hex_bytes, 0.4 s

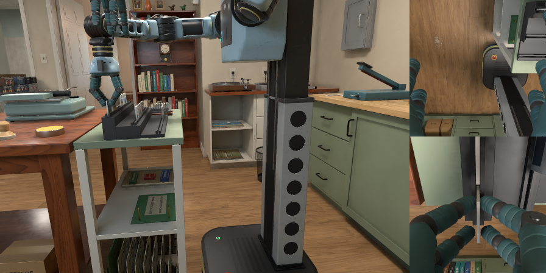R -306 87 846, 0 100 0, 99 0 10, 2, tips 19 -8 131, 19 10 131, -19 11 131, -19 -11 131. L -215 -108 675, 0 100 0, -10 0 99, 112, tips 19 66 131, 19 -66 131, -19 -66 131, -19 66 131. Base. Camera 1005, -1 24 97, 100 2 0

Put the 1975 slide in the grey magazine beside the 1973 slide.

84E814581800800800FFF80086F7C880075D7B080074D7B08008B37AF800800800800800800000800800800800800800800800800800800800800800800
